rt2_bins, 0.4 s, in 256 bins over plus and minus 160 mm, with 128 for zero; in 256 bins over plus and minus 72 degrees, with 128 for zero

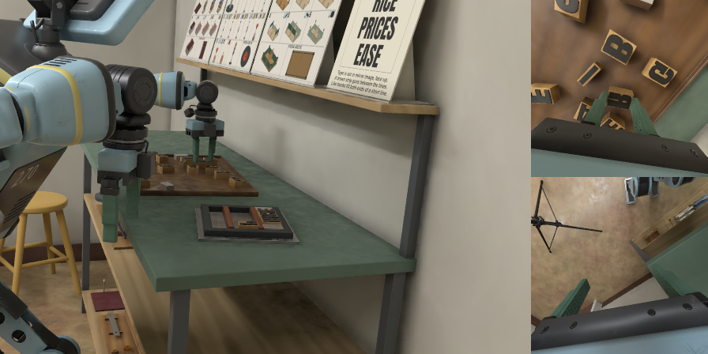R 380 -305 118, 0 0 -100, 0 100 0, 110. L 371 650 41, 0 1 -100, 83 56 1, 41. Base. Camera 625 -1198 410, -3 98 -22, 100 5 8

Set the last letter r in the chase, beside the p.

0 128 128 128 128 128 128 0 134 108 157 128 128 126 184 128 128 128
